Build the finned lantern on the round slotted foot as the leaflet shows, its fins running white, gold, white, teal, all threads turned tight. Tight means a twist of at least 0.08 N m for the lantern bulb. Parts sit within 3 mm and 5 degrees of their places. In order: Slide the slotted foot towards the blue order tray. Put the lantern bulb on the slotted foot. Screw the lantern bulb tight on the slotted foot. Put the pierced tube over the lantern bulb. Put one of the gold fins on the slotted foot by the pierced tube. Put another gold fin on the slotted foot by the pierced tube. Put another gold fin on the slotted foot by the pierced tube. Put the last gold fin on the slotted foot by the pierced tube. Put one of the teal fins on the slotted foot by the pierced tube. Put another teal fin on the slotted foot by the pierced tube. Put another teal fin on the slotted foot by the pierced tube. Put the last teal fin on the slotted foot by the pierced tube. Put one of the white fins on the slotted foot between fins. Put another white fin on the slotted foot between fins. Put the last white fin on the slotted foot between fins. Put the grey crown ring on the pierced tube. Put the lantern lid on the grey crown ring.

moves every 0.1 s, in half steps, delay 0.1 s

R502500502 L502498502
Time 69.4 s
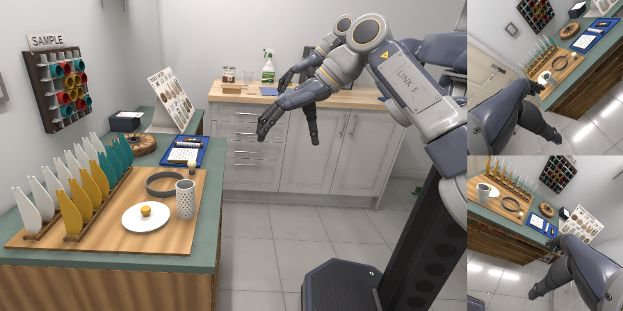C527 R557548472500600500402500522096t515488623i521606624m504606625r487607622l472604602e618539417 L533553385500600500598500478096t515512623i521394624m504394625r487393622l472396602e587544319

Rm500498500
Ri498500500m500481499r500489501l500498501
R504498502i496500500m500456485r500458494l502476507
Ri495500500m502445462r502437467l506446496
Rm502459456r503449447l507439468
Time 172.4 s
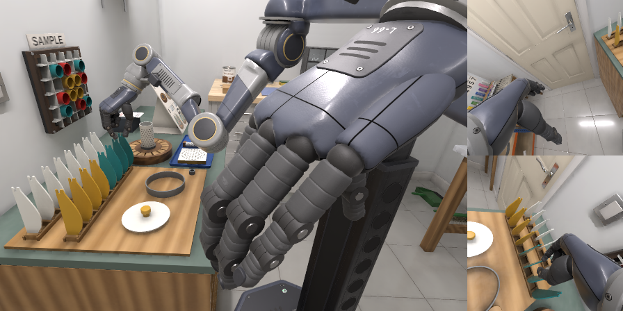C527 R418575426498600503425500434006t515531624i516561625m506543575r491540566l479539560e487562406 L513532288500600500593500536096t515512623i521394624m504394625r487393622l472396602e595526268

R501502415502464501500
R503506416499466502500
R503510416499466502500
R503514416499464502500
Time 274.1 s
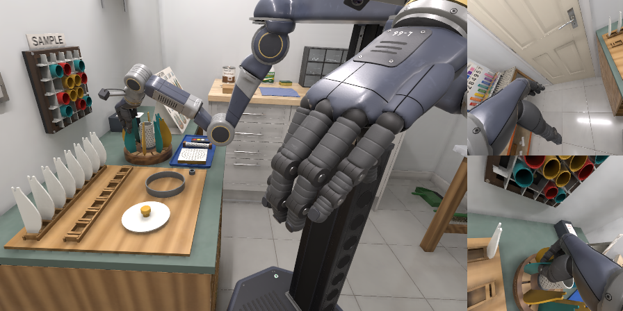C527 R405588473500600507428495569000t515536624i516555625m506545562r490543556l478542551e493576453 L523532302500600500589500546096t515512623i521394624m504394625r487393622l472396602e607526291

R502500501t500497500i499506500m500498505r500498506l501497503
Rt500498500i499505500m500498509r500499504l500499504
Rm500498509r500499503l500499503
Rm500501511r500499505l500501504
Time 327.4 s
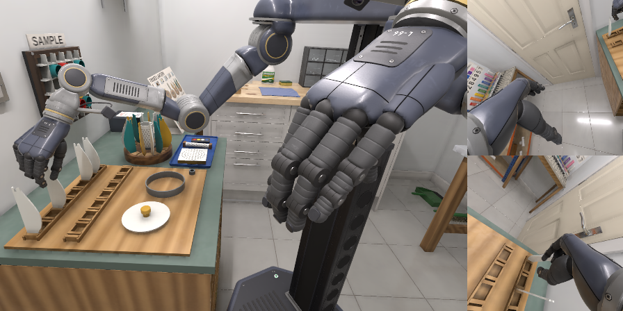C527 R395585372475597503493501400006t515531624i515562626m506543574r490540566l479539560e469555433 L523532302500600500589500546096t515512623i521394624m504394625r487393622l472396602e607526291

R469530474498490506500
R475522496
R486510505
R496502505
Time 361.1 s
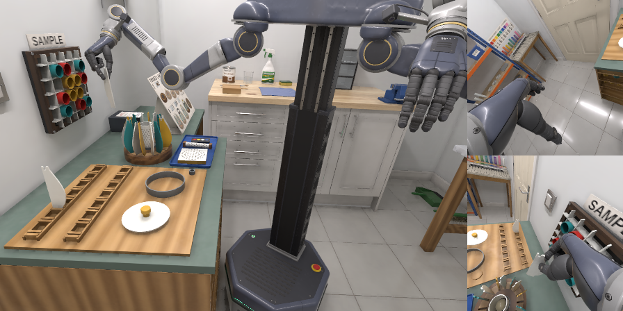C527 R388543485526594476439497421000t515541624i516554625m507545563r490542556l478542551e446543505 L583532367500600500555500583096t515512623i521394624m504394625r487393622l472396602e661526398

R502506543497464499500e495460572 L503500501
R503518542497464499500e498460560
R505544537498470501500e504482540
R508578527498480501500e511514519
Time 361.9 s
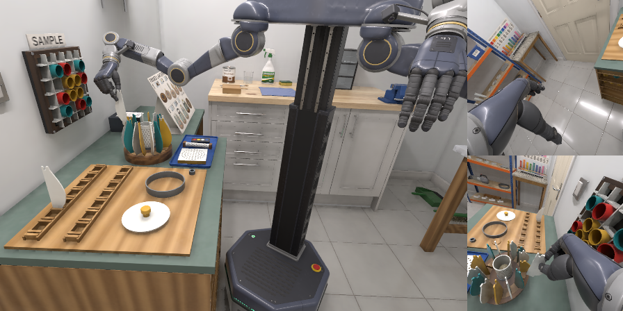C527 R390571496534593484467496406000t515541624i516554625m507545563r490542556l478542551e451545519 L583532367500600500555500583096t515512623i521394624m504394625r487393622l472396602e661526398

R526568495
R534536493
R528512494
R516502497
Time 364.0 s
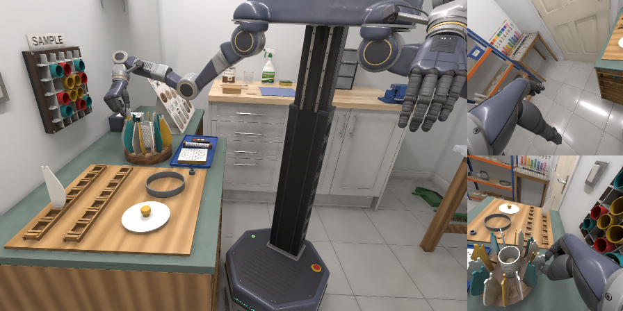C527 R397582494534593484467496406000t515541624i516554625m507545563r490542556l478542551e458555518 L583532367500600500555500583096t515512623i521394624m504394625r487393622l472396602e661526398

R501508502
R501506502
R499504503
R496502502
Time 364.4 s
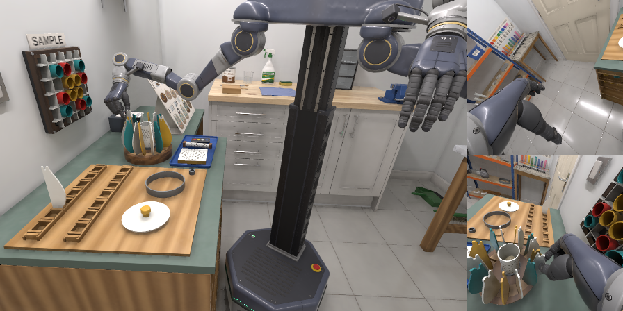C527 R397585495533593485467497406000t515541624i516554625m507545563r490542556l478542551e458556518 L583532367500600500555500583096t515512623i521394624m504394625r487393622l472396602e661526398

R498500501499500503500
R504502500501500506500
R511504500501500508500
R513506499503500507500
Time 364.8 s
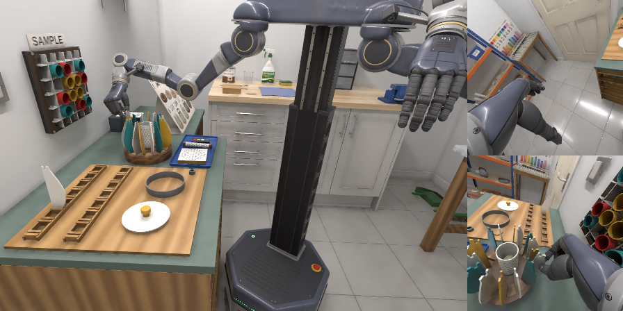C527 R396585495531594485467496406000t515541624i516554625m507545563r490542556l478542551e458556517 L583532367500600500555500583096t515512623i521394624m504394625r487393622l472396602e661526398

R513508499503500507500
R499500503499500498500
hold
R496498502
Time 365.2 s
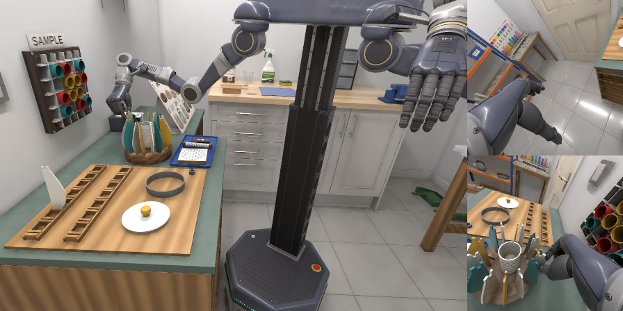C527 R397585495528595486467496406000t515541624i516554625m507545563r490542556l478542551e460558517 L583532367500600500555500583096t515512623i521394624m504394625r487393622l472396602e661526398

hold
hold
hold
R503484501
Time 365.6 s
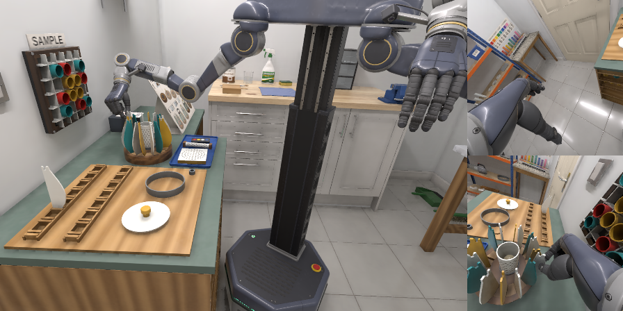C527 R397585495529595486467496406000t515541624i516554625m507545563r490542556l478542551e459558517 L583532367500600500555500583096t515512623i521394624m504394625r487393622l472396602e661526398

R501472502498500496500
R501478502498500495500
R503490503498502495500
hold
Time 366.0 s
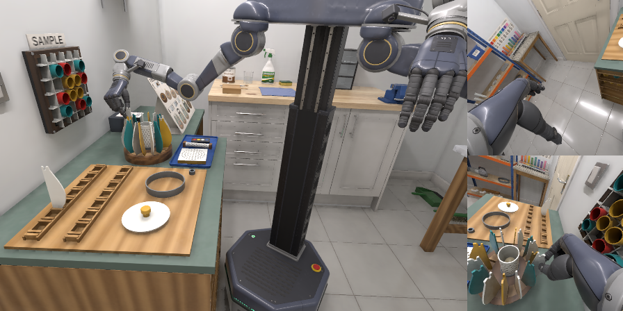C527 R397581495531594485467496406000t515541624i516554625m507545563r490542556l478542551e458556518 L583532367500600500555500583096t515512623i521394624m504394625r487393622l472396602e661526398

R501498502499500498500
hold
hold
R503498501
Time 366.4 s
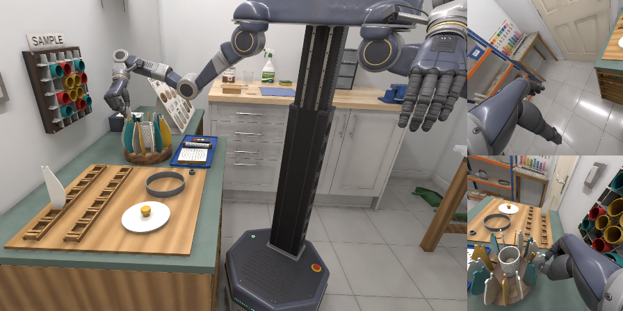C527 R397581495533593484466496406000t515541624i516554625m507545563r490542556l478542551e458555518 L583532367500600500555500583096t515512623i521394624m504394625r487393622l472396602e661526398

hold
R503500501
R503504501498500501500
R503508501496500500500
R503510501496500500500
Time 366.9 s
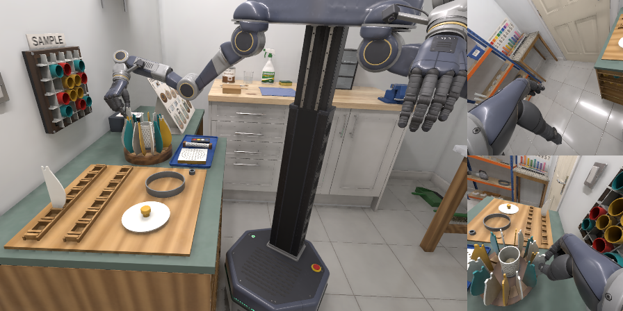C527 R397582495533593483466495406000t515541624i516554625m507545563r490542556l478542551e458556518 L583532367500600500555500583096t515512623i521394624m504394625r487393622l472396602e661526398

R503510501
R501508502
R501506502
R501506502
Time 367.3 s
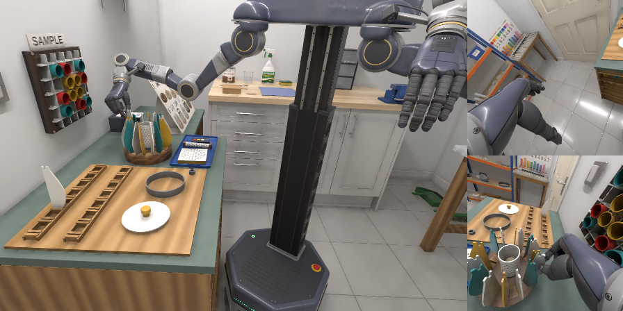C527 R397584495533593482466494406000t515541624i516554625m507545563r490542556l478542551e458556517 L583532367500600500555500583096t515512623i521394624m504394625r487393622l472396602e661526398

R499504503
R495502502
R498500501500500504500
R508502499501498508500
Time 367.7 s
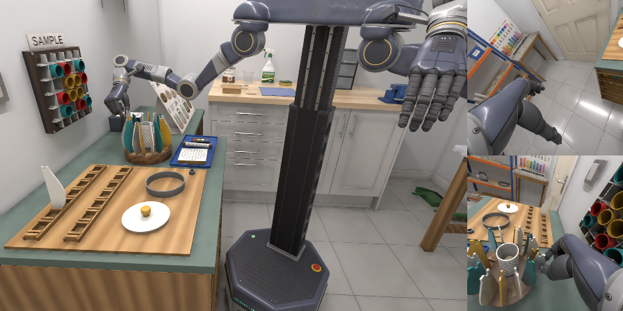C527 R396585495532593482467493406000t515541624i516554625m507545563r490542556l478542551e458556517 L583532367500600500555500583096t515512623i521394624m504394625r487393622l472396602e661526398

R514504498502500510500
R514506498503500507500
R513508499502500505500
R509512500502500504500
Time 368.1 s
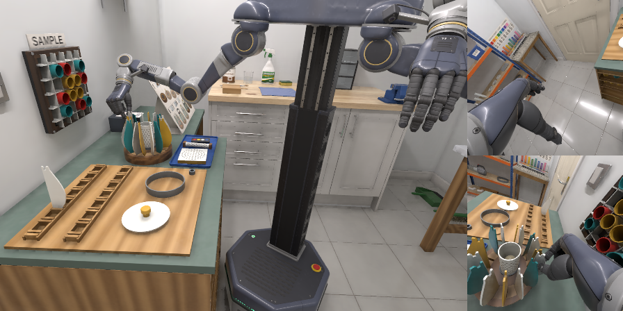C527 R398586494526595484467493406000t515541624i516554625m507545563r490542556l478542551e461559517 L583532367500600500555500583096t515512623i521394624m504394625r487393622l472396602e661526398

R499500503500500500500
hold
R500496500
R504498500
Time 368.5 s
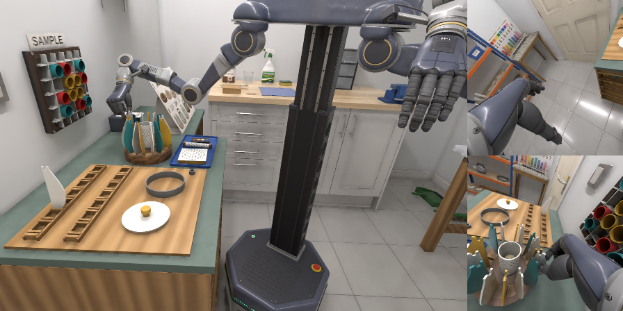C527 R398586494526595484467493406000t515541624i516554625m507545563r490542556l478542551e462560517 L583532367500600500555500583096t515512623i521394624m504394625r487393622l472396602e661526398

hold
hold
R487480506499500498500
R471464509499500492500
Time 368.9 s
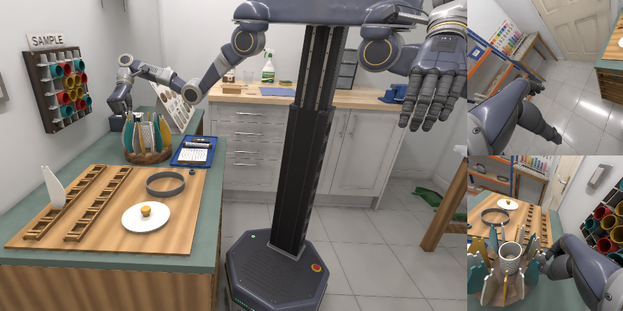C527 R398585494526595484467493406000t515541624i516554625m507545563r490542556l478542551e462560517 L583532367500600500555500583096t515512623i521394624m504394625r487393622l472396602e661526398

R464468512498500490500
R465484511497500493500
R479492507498500495500
hold
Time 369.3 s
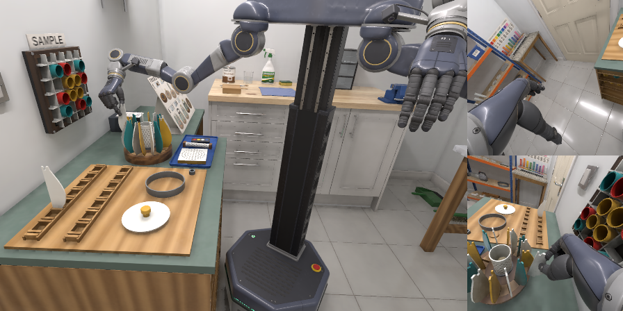C527 R390580496533593482467493406000t515541624i516554625m507545563r490542556l478542551e452548518 L583532367500600500555500583096t515512623i521394624m504394625r487393622l472396602e661526398

R501496502
hold
hold
hold
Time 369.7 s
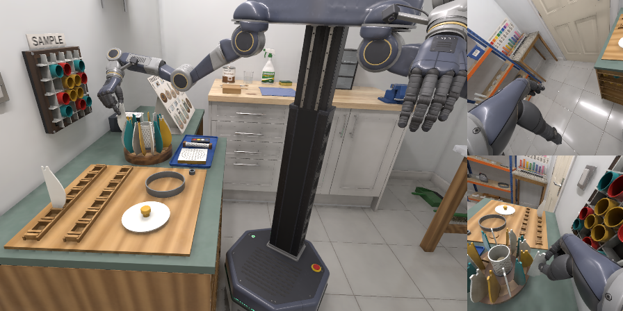C527 R390579497533593482467493406000t515541624i516554625m507545563r490542556l478542551e452547518 L583532367500600500555500583096t515512623i521394624m504394625r487393622l472396602e661526398

R513504499
R524508494497500499500
R528510494497500497500
R528510494497500497500
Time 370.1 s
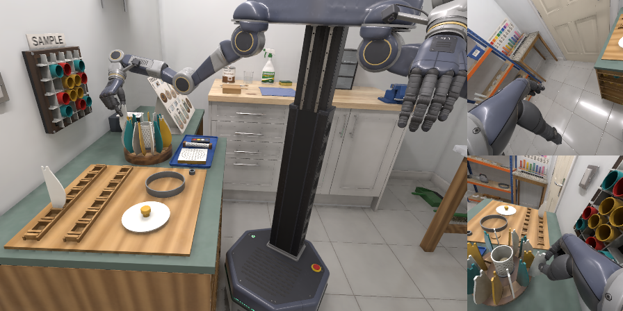C527 R393581495533592481467493406000t515541624i516554625m507545563r490542556l478542551e455552518 L583532367500600500555500583096t515512623i521394624m504394625r487393622l472396602e661526398

R524508494
R516504497499500498500
R508502499
R504500500
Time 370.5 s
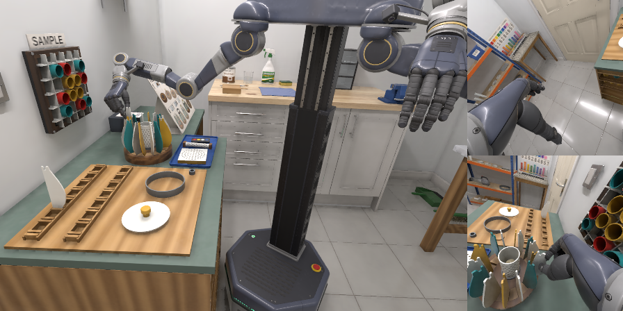C527 R397583494534592480467492406000t515541624i516554625m507545563r490542556l478542551e457555517 L583532367500600500555500583096t515512623i521394624m504394625r487393622l472396602e661526398

hold
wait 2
R503504501
R501508502
R501510502
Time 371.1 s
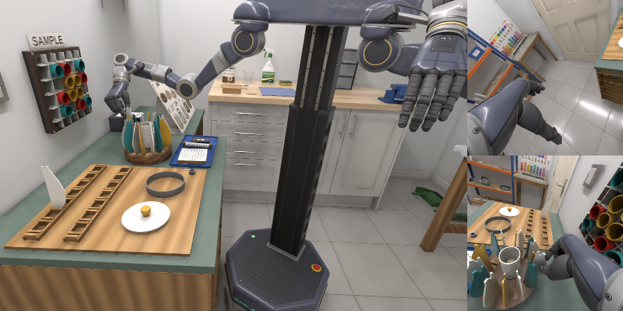C527 R397583494534592480467492406000t515541624i516554625m507545563r490542556l478542551e457555517 L583532367500600500555500583096t515512623i521394624m504394625r487393622l472396602e661526398

R501508502
R503510501
R503508501
R501506502
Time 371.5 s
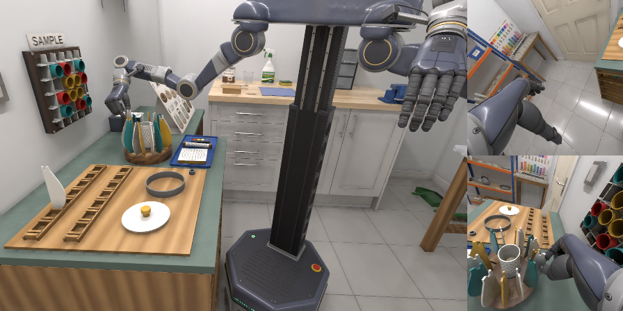C527 R397586494535592480467492406000t515541624i516554625m507545563r490542556l478542551e458556517 L583532367500600500555500583096t515512623i521394624m504394625r487393622l472396602e661526398

R497502503
R495500502
R501500502500500504500
R508502499501500508500
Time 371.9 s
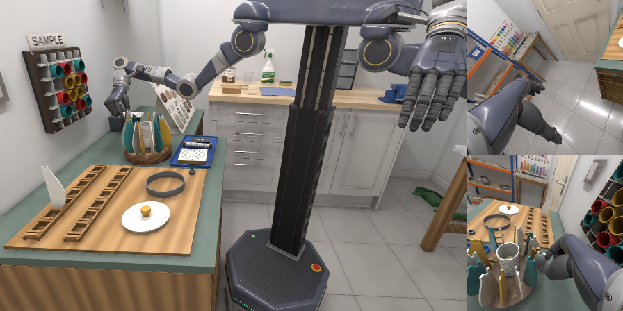C527 R396587495534592480467492406000t515541624i516554625m507545563r490542556l478542551e458556517 L583532367500600500555500583096t515512623i521394624m504394625r487393622l472396602e661526398

R513504499502500510500
R513504499502500510500
R513506499501500508500
R508508499
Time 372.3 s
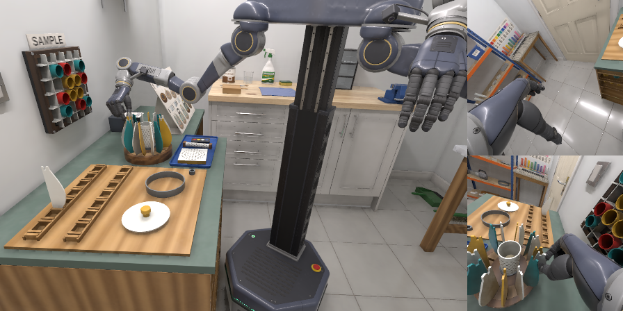C527 R398588494527594482467491406000t515541624i516554625m507545563r490542556l478542551e462561516 L583532367500600500555500583096t515512623i521394624m504394625r487393622l472396602e661526398

R504508500
R504508500
R503506501501500502500
hold
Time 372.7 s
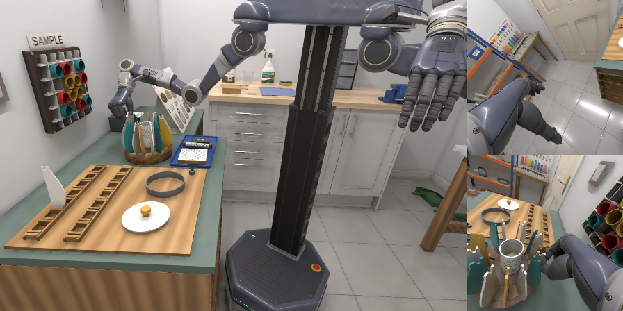C527 R399590494527595482467491406000t515541624i516554625m507545563r490542556l478542551e463562516 L583532367500600500555500583096t515512623i521394624m504394625r487393622l472396602e661526398

R503502501
hold
Rt500506498r500501500
Rt500503499i501496499
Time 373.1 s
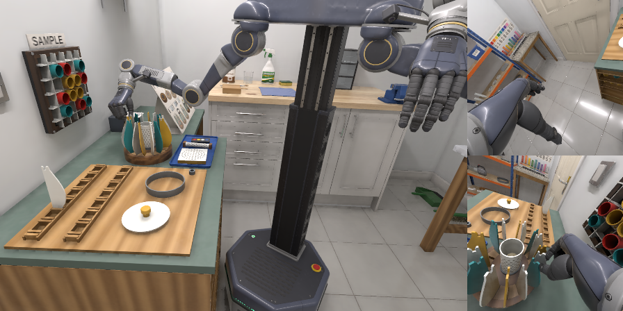C527 R399590494526595482468491406000t515541624i516554625m507545563r490542556l478542551e463562516 L583532367500600500555500583096t515512623i521394624m504394625r487393622l472396602e661526398

Rt500499500i500501500r500499500
Rt500498500i500502500r500499500
Rt500497500i499503500
Rt500496500i499504500
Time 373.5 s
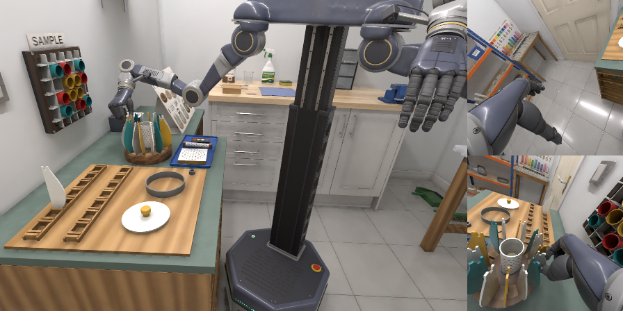C527 R399590494526595482468491406000t515539624i516556625m507545563r490542556l478542551e463562516 L583532367500600500555500583096t515512623i521394624m504394625r487393622l472396602e661526398

Rt500494500i499505500m500499503r500499502l500499502
Rm500500504r500499504
Rt500496500m499499508l501498505
Rr500499506l501499504
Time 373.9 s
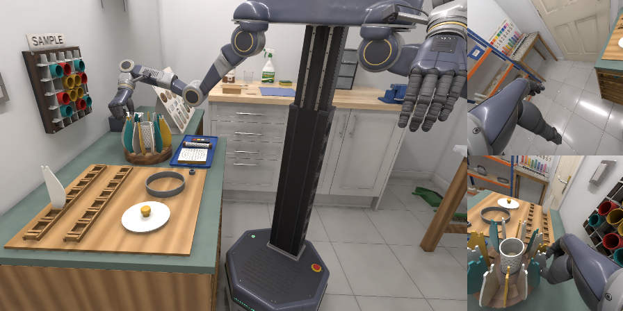C527 R399590494526595482468491406004t515533624i515561625m507544566r490541559l478541553e463562516 L583532367500600500555500583096t515512623i521394624m504394625r487393622l472396602e661526398

Ri500501500m500501504l500500503
Rm500500502r500500504l500500503
Rm500500502r500500502l500500502
R501496502m500500502r500500502
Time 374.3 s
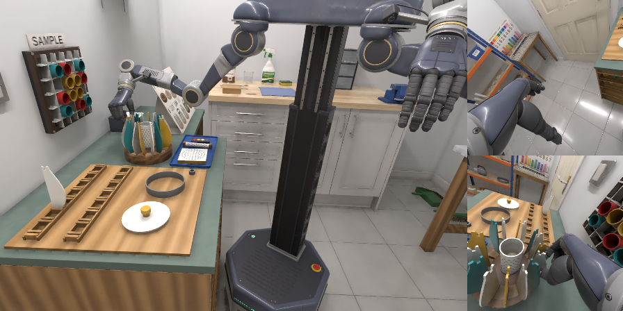C527 R399590494526595482468491406006t515532624i515562625m506544572r490540564l478540558e463562516 L583532367500600500555500583096t515512623i521394624m504394625r487393622l472396602e661526398

Rm500500502l501500501
R488484503
R469462505
R468460477502498505500l500499501
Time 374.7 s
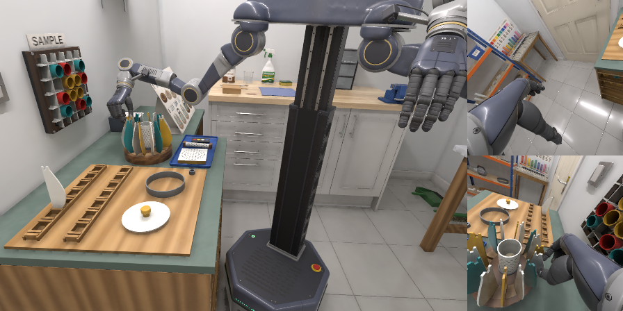C527 R396588494526595482468491406006t515532624i515562625m506544574r490540566l479540559e462561516 L583532367500600500555500583096t515512623i521394624m504394625r487393622l472396602e661526398

R481474432505494511500
R496488401507492515500
R502496392507492516500
R507500392508492518500e510520463
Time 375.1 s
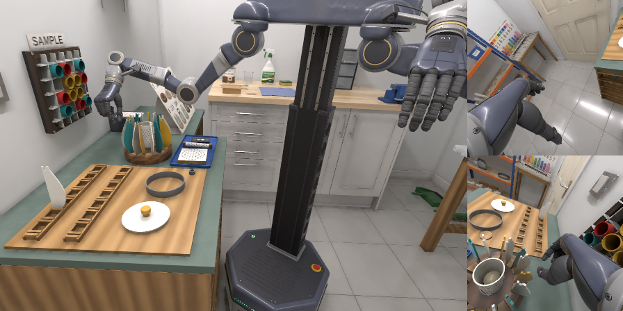C527 R392583476517598488474493404006t515532624i515562625m506544574r490540566l478539560e458560509 L583532367500600500555500583096t515512623i521394624m504394625r487393622l472396602e661526398

R507500394507492516500
R508500396505492517500
R508502396505492517500
R507502394505492517500
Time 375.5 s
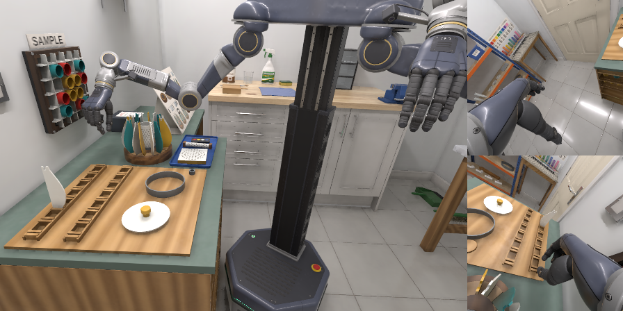C527 R393584452505600495481496402006t515532624i515562625m506544574r490540566l478539560e460562500 L583532367500600500555500583096t515512623i521394624m504394625r487393622l472396602e661526398

R507502394504490518500
R507502394503490516500
R506502396503492516500
R506500396504492518500
